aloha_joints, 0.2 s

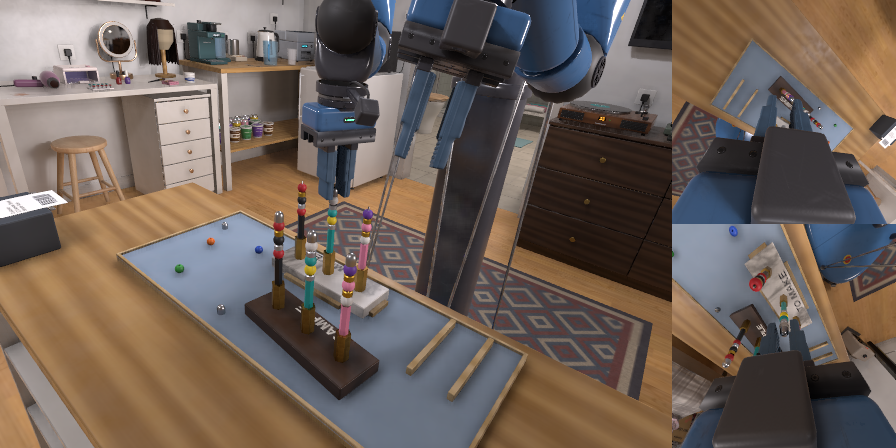R joints -31 11 93 0 -104 140, 448 1 179, 0 0 -100, -94 34 0, 18. L joints -3 14 111 -1 -104 33, 565 190 305, 34 0 -94, 46 -87 17, 23. Torso joints 827. Base. Camera 892 354 404, -71 -55 -45, -64 77 7
[-0.061, 0.236, 1.940, -0.019, -1.821, 0.570, 0.24, -0.538, 0.192, 1.627, -0.002, -1.818, 2.450, 0.20, 0.827, 0.000, 0.000, 0.000]

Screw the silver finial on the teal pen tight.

[-0.061, 0.236, 1.940, -0.019, -1.821, 0.570, 0.24, -0.540, 0.190, 1.628, -0.005, -1.814, 1.981, 0.20, 0.827, 0.000, 0.000, 0.000]
